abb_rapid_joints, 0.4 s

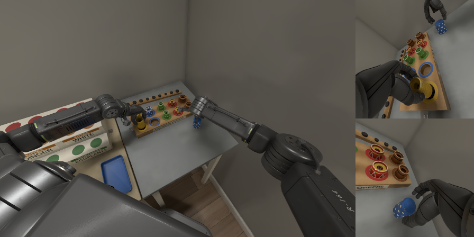R joints 67 -2 -88 65 33 -70 75, 582 104 71, 0 0 -100, 100 3 0, 54, tips 13 6 105, 20 73 106, 5 71 106, -8 34 55, -18 33 50. L joints -9 71 -8 115 54 -47 16, 447 363 84, 2 2 -100, -97 26 -1, 31, tips 13 -17 104, 20 -60 105, 5 -60 105, -9 -35 47, -18 -35 43. Torso joints 753. Base. Head 22 51. Camera 124 31 618, 59 24 -77, 37 -93 0
T_ROB_R: MoveAbsJ [67.4,-1.9,-88.5,65.3,32.6,-70.1,75.4], vmax, fine, tool0;
T_ROB_R: g_MoveTo 53.7;
T_ROB_R: Set_thumb [12.6,5.7,104.7];
T_ROB_R: Set_index [20.2,72.6,105.6];
T_ROB_R: Set_middle [5.3,71.4,105.6];
T_ROB_R: Set_ring [-8.0,34.1,55.1];
T_ROB_R: Set_little [-18.0,32.9,49.7];
T_ROB_L: MoveAbsJ [-9.4,71.4,-7.6,115.4,54.5,-46.5,16.3], vmax, fine, tool0;
T_ROB_L: g_MoveTo 30.5;
T_ROB_L: Set_thumb [12.8,-16.8,104.3];
T_ROB_L: Set_index [20.1,-59.7,105.4];
T_ROB_L: Set_middle [5.3,-60.2,105.1];
T_ROB_L: Set_ring [-8.7,-35.3,47.1];
T_ROB_L: Set_little [-18.2,-35.1,42.5];
Set_torso [753.4];
Set_base [0.0,0.0,0.0];
Set_head [22.0,50.6];

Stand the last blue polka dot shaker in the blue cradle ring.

T_ROB_R: MoveAbsJ [65.4,-2.8,-89.7,62.1,31.1,-67.0,75.9], vmax, fine, tool0;
T_ROB_R: g_MoveTo 42.1;
T_ROB_R: Set_thumb [12.6,11.5,104.7];
T_ROB_R: Set_index [20.2,66.3,105.6];
T_ROB_R: Set_middle [5.2,63.0,105.7];
T_ROB_R: Set_ring [-8.0,34.1,55.2];
T_ROB_R: Set_little [-18.3,33.3,49.3];
T_ROB_L: MoveAbsJ [-8.5,68.2,-10.3,113.5,50.4,-45.6,15.6], vmax, fine, tool0;
T_ROB_L: g_MoveTo 15.5;
T_ROB_L: Set_thumb [14.8,-37.8,98.5];
T_ROB_L: Set_index [19.0,-48.6,102.9];
T_ROB_L: Set_middle [5.1,-49.9,101.9];
T_ROB_L: Set_ring [-8.9,-35.5,46.8];
T_ROB_L: Set_little [-17.8,-34.3,43.1];
Set_base [-0.2,-0.1,0.0];
Set_head [21.8,50.6];
